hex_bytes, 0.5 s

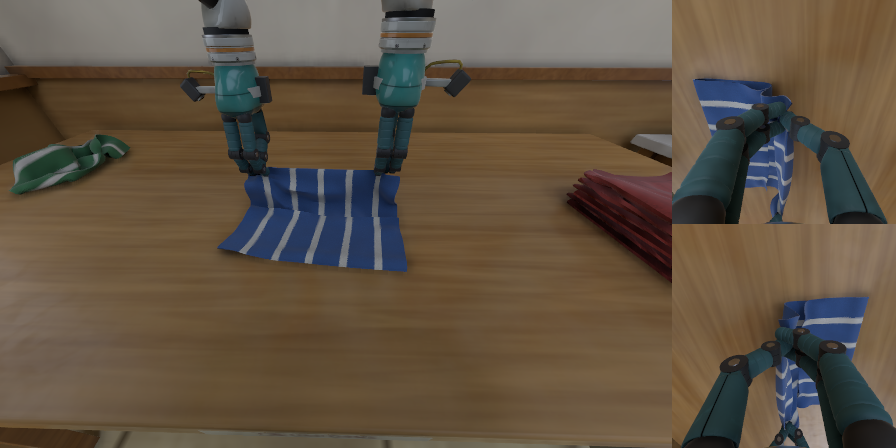R 81 163 340, 0 100 1, -10 1 -99, 0, tips 0 1 142, 12 -1 144, -12 3 147. L -134 177 366, 1 100 0, 14 0 99, 0, tips 0 4 145, 12 -6 146, -12 -5 146. Base. Head 0 40. Camera 1055, 0 64 77, 100 0 0

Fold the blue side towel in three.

800AE187280A7FF809FFF8008008008008008008008008007FC56585E80A7FF7FBFFF800800800800800800800800800800800800800800
